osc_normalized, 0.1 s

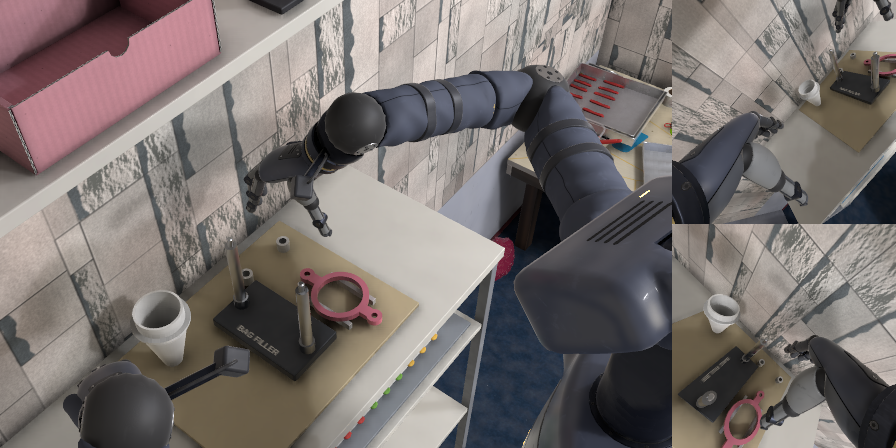R 515 -277 217, -1 -2 -100, 99 -11 -1, 96, tips 15 -12 123, 21 105 124, 4 106 126, -12 106 121, -28 104 102. L 507 110 271, 0 0 -100, -82 58 0, 96, tips 15 12 123, 21 -106 124, 4 -106 125, -13 -107 122, -28 -104 102. Camera 139 416 1032, 28 -63 -73, -93 -37 -3

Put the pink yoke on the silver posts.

[-0.100, -0.053, -0.044, 0.015, 0.009, 0.107, -1.00, 0.000, 0.000, 0.000, 0.000, 0.000, 0.000, 0.000, 0.000, 0.000, 0.000, 0.000, 0.000, 0.000, 0.000, 0.000, 0.000, 0.000, 0.000, 0.000, 0.000, 0.000, -1.00, 0.000, 0.000, 0.000, 0.000, 0.000, 0.000, 0.000, 0.000, 0.000, 0.000, 0.000, 0.000, 0.000, 0.000, 0.000]
